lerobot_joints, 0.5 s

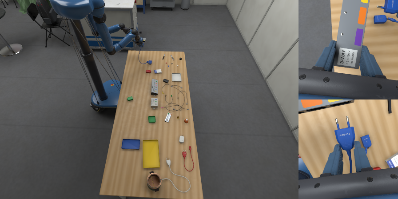R joints -8 0 113 4 -90 143, 501 -138 1030, 37 13 -92, 69 -70 18, 26. L joints -22 -6 112 8 -64 153, 496 17 1030, 57 -36 -74, -69 -70 -18, 49. Torso joints 845. Base. Camera -205 -1678 2206, 28 53 -80, 88 -47 -1
{"right_j1.pos": -8.3, "right_j2.pos": -0.4, "right_j3.pos": 113.4, "right_j4.pos": 4.3, "right_j5.pos": -90.2, "right_j6.pos": 142.6, "right_grip.pos": 28, "left_j1.pos": -22.2, "left_j2.pos": -6.2, "left_j3.pos": 112.0, "left_j4.pos": 7.7, "left_j5.pos": -64.3, "left_j6.pos": 153.2, "left_grip.pos": 53, "t1.pos": 845.0, "forward.pos": 0.0, "left.pos": 0.0, "turn_left.pos": 0.0}

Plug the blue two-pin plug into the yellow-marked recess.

{"right_j1.pos": -9.0, "right_j2.pos": 0.3, "right_j3.pos": 112.8, "right_j4.pos": 3.8, "right_j5.pos": -90.1, "right_j6.pos": 143.4, "right_grip.pos": 0, "left_j1.pos": -22.2, "left_j2.pos": -6.2, "left_j3.pos": 112.1, "left_j4.pos": 7.7, "left_j5.pos": -64.2, "left_j6.pos": 153.2, "left_grip.pos": 42, "t1.pos": 845.0, "forward.pos": -0.1, "left.pos": 0.0, "turn_left.pos": 0.0}
